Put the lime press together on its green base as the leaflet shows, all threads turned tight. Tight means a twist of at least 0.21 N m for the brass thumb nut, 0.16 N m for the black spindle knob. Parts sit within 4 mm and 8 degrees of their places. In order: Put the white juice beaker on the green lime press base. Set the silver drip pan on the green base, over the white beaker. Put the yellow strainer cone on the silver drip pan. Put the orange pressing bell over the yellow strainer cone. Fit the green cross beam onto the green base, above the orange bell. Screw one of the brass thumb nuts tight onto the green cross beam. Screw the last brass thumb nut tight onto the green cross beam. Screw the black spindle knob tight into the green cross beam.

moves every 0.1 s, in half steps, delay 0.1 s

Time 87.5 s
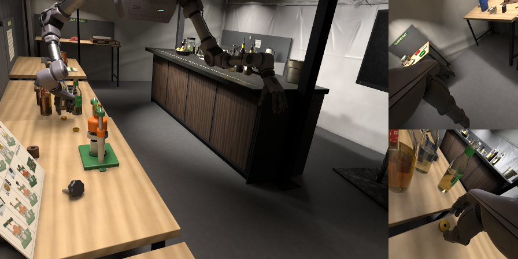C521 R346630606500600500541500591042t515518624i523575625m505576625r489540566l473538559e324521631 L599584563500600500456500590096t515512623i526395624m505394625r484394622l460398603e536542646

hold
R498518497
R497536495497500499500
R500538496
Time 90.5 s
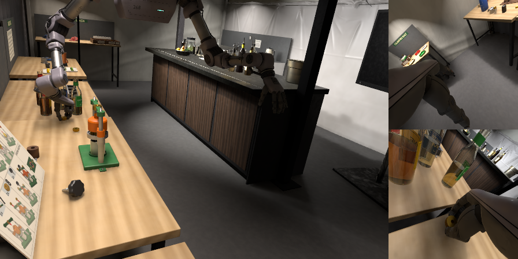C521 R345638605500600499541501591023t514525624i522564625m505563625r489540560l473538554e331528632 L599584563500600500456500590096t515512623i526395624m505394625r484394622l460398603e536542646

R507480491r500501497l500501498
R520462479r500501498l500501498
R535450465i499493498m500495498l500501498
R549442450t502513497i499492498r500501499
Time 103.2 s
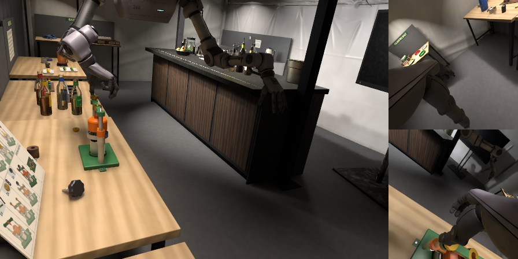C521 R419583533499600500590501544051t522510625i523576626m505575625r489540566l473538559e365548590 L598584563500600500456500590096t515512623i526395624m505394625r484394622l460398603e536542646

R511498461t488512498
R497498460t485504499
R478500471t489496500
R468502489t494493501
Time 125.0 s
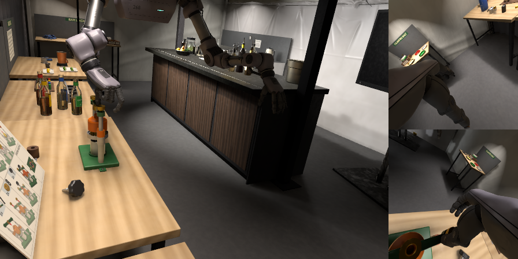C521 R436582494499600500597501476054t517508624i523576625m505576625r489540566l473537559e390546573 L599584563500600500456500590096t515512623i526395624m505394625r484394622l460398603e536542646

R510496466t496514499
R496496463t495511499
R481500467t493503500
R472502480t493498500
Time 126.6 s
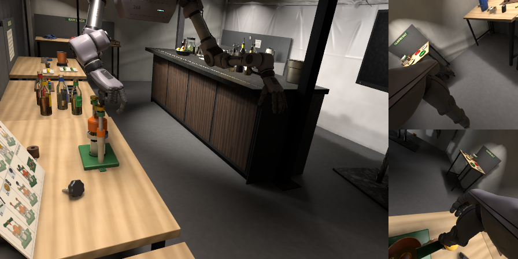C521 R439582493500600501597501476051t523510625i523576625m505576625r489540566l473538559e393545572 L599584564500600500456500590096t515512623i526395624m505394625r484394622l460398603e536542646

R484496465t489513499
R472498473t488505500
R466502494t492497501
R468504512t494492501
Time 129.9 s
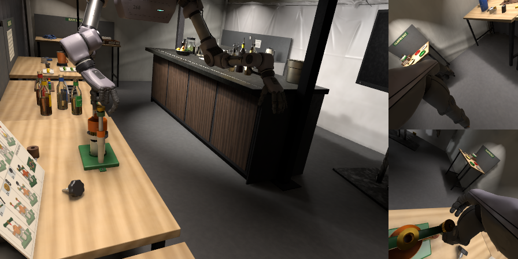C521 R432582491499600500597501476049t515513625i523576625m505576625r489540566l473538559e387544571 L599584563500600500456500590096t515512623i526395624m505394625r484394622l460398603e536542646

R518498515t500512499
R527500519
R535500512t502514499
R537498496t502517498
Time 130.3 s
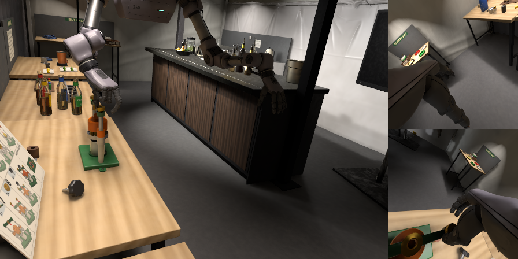C521 R433583494499600500597501476050t514511625i523576625m505576625r489540566l473538559e388546573 L598584563500600500456500590096t515512623i526395624m505394625r484394622l460398603e536542646

R533498481t499518498
R520496467t496514498
R502498464
R488500472t498497500
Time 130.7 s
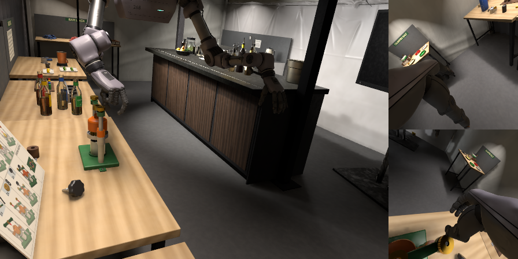C521 R440582490500600500597500476033t516529623i523576625m505576625r489540566l473538559e394544571 L599584563500600500456500590096t515512623i526395624m505394625r484394622l460398603e536542646

R479500480t500491501
R473500490t500490502
R470502504t500489502
R474504518t501488502
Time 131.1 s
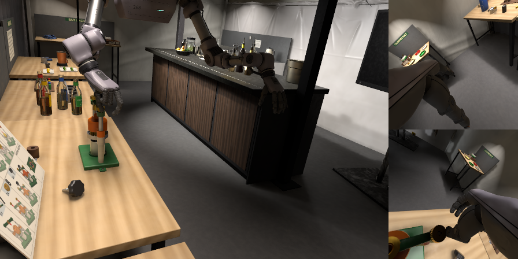C521 R435582486500600499597500476036t514526623i523576625m505576625r489540566l473538559e392542567 L599584563500600500456500590096t515512623i526395624m505394625r484394622l460398603e536542646

R483504531t502488501
R497504537t505490501
R511504538
R524504528t506502500
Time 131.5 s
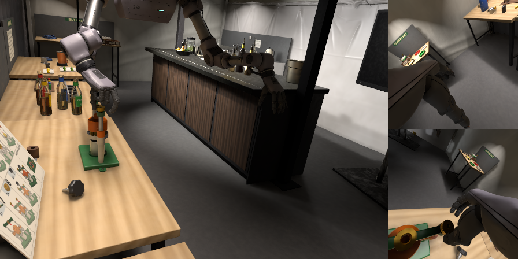C521 R432582491499600499597500476051t513510625i523576625m505576625r489540566l473538559e387544571 L599584563500600500456500590096t515512623i526395624m505394625r484394622l460398603e536542646

R532502514t504505500
R533500497t502508499
R529498483t500510499
R519496470t497510499
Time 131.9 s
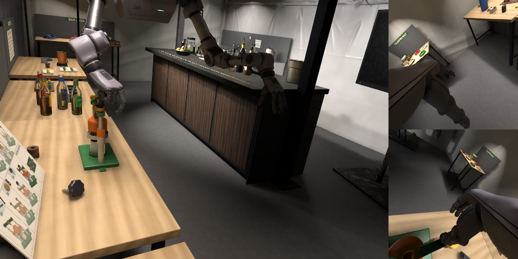C521 R438583494500600500597500476051t521510625i523576625m505576625r489540566l473538559e391546573 L599584563500600500456500590096t515512623i526395624m505394625r484394622l460398603e536542646

R503498463t496509499
R488498461
R473498470t493500500
R465502488t492496501
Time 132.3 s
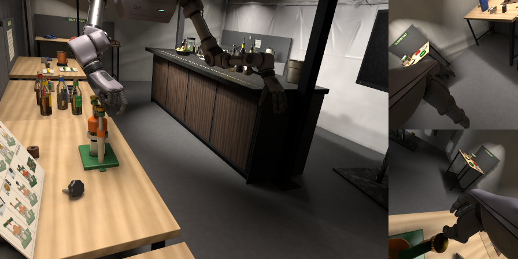C521 R439582487500600500597500476036t520525623i523576625m505576625r489540566l473538559e395543568 L599584563500600500456500590096t515512623i526395624m505394625r484394622l460398603e536542646

R464502505t493493501
R470504520t495491501
R479504531t499490501
R492502530t502492501
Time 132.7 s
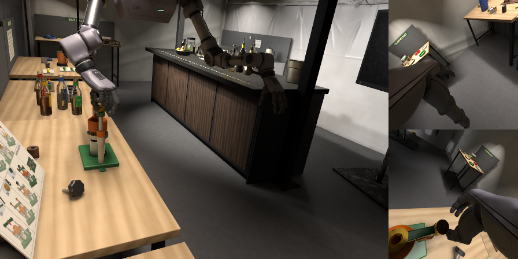C521 R432582488500600499597500476041t509520623i523576625m505576625r489540566l473538559e389543568 L599584563500600500456500590096t515512623i526395624m505394625r484394622l460398603e536542646

Rt505496501
R501502506t506500501
Rt505502501
Rt504504500
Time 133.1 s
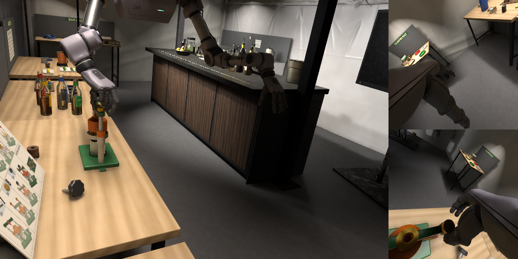C521 R432583491500600500597500476049t512512625i523576625m505576625r489540566l473538559e387544571 L599584563500600500456500590096t515512623i526395624m505394625r484394622l460398603e536542646

R493500504500492500500t504505500
R481502507500478500500t504506500
R480502505500470500500t503506500
R489500502502472499500t500503500
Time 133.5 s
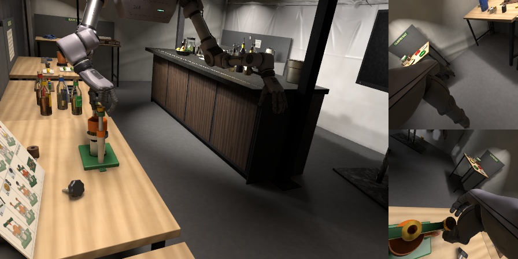C521 R429583492500600499599500487045t517517625i523576625m505576625r489540566l473538559e385544570 L599584563500600500456500590096t515512623i526395624m505394625r484394622l460398603e536542646

R497500499502480499500t498501500
R500500500500490500500t498499500
hold
hold
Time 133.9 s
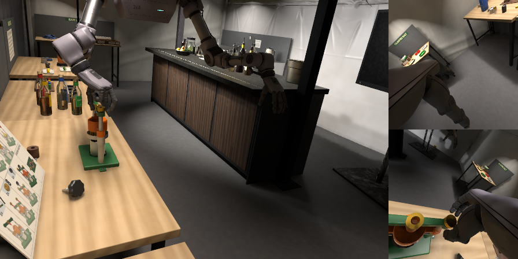C521 R428583492500600500600500499043t515518625i523576625m505576625r489540566l473538559e385541567 L599584563500600500456500590096t515512623i526395624m505394625r484394622l460398603e536542646

hold
Rt500504500i500497501m500496500
Rt500506500i500496501m500495500
Ri500495500m500495500
Rt500505500i499493500m500495500
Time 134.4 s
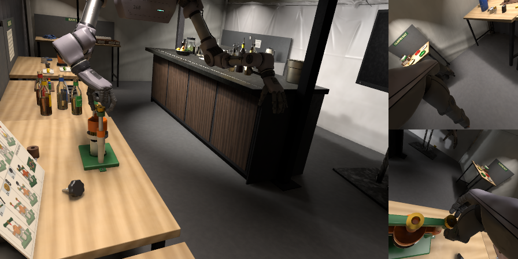C521 R428583492500600500600500499036t515522625i523573626m505572625r489540566l473538559e385541567 L599584563500600500456500590096t515512623i526395624m505394625r484394622l460398603e536542646

Rt500505500i499493500m500495500
Rt500505500i499494500m500495500
Rt500501500i499493500m500495500
Ri500498499m500495500
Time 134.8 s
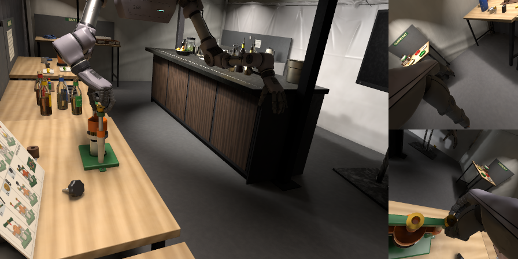C521 R428583492500600500600500499027t515525625i522567626m505567625r489540566l473538559e385541567 L599584563500600500456500590096t515512623i526395624m505394625r484394622l460398603e536542646

Rm500495500
Rt500501499m500494500
Rt500509498i500495499m500497499
Rt502523493i499488497m500491495r500500498l500500498
Rt503530490i499485495m500488493r500500497
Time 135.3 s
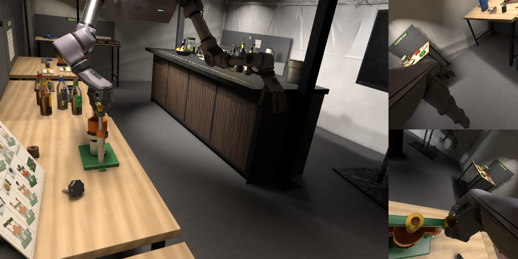C521 R429583492500600500600500499023t515525625i522565625m505562626r489540566l473538559e385541567 L599584563500600500456500590096t515512623i526395624m505394625r484394622l460398603e536542646

Rt503528491i499486496m500488494l500500497
Ri499485495r500500497
Rt503528490r500500497l500500498
Rt503529489i499484495m500488494l500500498
Rm500487494r500500497l500500498
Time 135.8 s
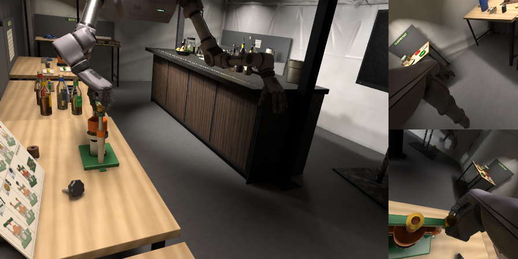C521 R428583492500600500600500499021t515527624i522565625m505562625r489540562l473538556e385541567 L599584563500600500456500590096t515512623i526395624m505394625r484394622l460398603e536542646

Rt504530489l500500498
R500500500500514500500t504531488i499483494m500486493r500501497l500501498
R500500500500538500500i499482494l500501498
R500500500500556500500t505532488m500485493l500501498
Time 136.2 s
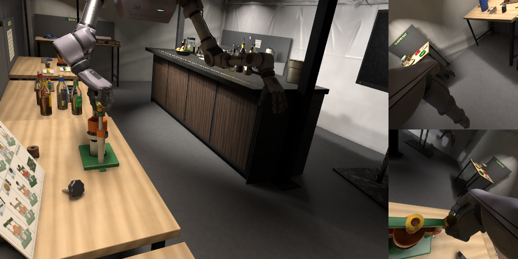C521 R428583492500600500600500491021t514527624i522565625m505562625r488541558l473538553e384542568 L599584563500600500456500590096t515512623i526395624m505394625r484394622l460398603e536542646

R500500500500560500500t505532487r500501499
R500500500500560500500l500501499
R500500500498562501500t506536485i498481493m500484492r500501499
R501500502498564501500i498480493m500483492r500501499l500501499
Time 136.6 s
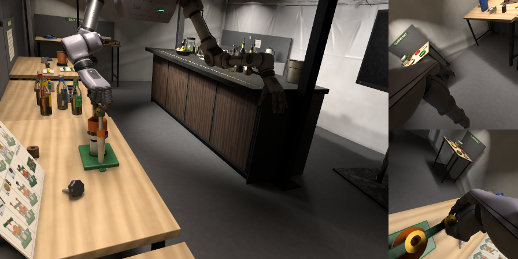C521 R428583492500600500586500449021t514528624i522565625m505562625r488542556l472539551e383547577 L599584563500600500456500590096t515512623i526395624m505394625r484394622l460398603e536542646

R503500501500562500500
R502500499500560500500
R503500501498562501500
R503500501498562501500
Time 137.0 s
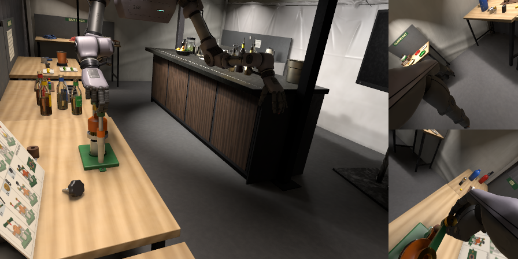C521 R428583492500600500558500419021t513527624i522564625m505562625r488543556l472540551e390551586 L599584563500600500456500590096t515512623i526395624m505394625r484394622l460398603e536542646

R502500499500562500500
R502500499500560500500t509537484
R502500499501562502500
R503500501501562502500
